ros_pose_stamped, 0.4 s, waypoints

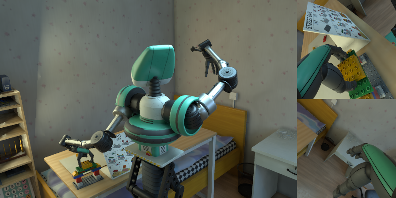R 528 -21 675, 0 0 -100, 100 0 0, 96, tips 15 -12 123, 21 106 124, 4 106 125, -13 107 122, -28 104 102. L -188 483 139, 2 1 -100, -99 16 -2, 59, tips 15 -10 125, 23 -84 126, 6 -84 125, -10 -43 56, -22 -42 51. Base. Camera -883 -835 971, 68 68 -27, 70 -71 -4
right_pose: {position: {x: 0.5284, y: -0.0210, z: 0.6753}, orientation: {x: -0.707, y: -0.707, z: 0.002, w: 0.001}}
right_gripper: {position: 0.0960}
right_thumb: {thumb_x: 0.0150, thumb_y: -0.0120, thumb_z: 0.1231}
right_index: {index_x: 0.0211, index_y: 0.1057, index_z: 0.1242}
right_middle: {middle_x: 0.0040, middle_y: 0.1063, middle_z: 0.1253}
right_ring: {ring_x: -0.0125, ring_y: 0.1067, ring_z: 0.1216}
right_little: {little_x: -0.0281, little_y: 0.1044, little_z: 0.1022}
left_pose: {position: {x: -0.1883, y: 0.4829, z: 0.1385}, orientation: {x: -0.648, y: 0.762, z: -0.001, w: 0.012}}
left_gripper: {position: 0.0588}
left_thumb: {thumb_x: 0.0154, thumb_y: -0.0105, thumb_z: 0.1245}
left_index: {index_x: 0.0234, index_y: -0.0842, index_z: 0.1255}
left_middle: {middle_x: 0.0060, middle_y: -0.0845, middle_z: 0.1254}
left_ring: {ring_x: -0.0099, ring_y: -0.0429, ring_z: 0.0560}
left_little: {little_x: -0.0218, little_y: -0.0417, little_z: 0.0508}
base: {forward: 0.0000, left: 0.0000, turn_left: 0.000}

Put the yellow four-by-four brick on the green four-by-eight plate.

right_pose: {position: {x: 0.5284, y: -0.0195, z: 0.6756}, orientation: {x: -0.707, y: -0.707, z: 0.001, w: 0.000}}
left_pose: {position: {x: -0.1884, y: 0.4832, z: 0.1387}, orientation: {x: -0.648, y: 0.761, z: -0.002, w: 0.011}}
left_gripper: {position: 0.0708}
left_thumb: {thumb_x: 0.0155, thumb_y: -0.0023, thumb_z: 0.1245}
left_index: {index_x: 0.0236, index_y: -0.0902, index_z: 0.1255}
left_middle: {middle_x: 0.0060, middle_y: -0.0905, middle_z: 0.1254}
left_ring: {ring_x: -0.0099, ring_y: -0.0419, ring_z: 0.0580}
left_little: {little_x: -0.0218, little_y: -0.0407, little_z: 0.0538}
base: {forward: 0.0001, left: 0.0004, turn_left: 0.000}
